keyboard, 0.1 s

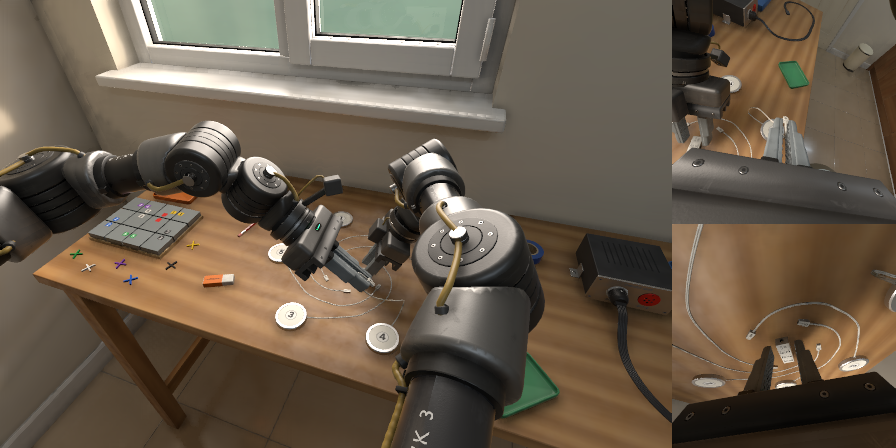R 54 530 509, -47 88 8, -17 0 -99, 30. L 30 411 368, 73 64 -25, -25 -10 -96, 6. Camera 555, -1 63 78, 100 2 0

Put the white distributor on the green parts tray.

R> d1 f3 L> x6
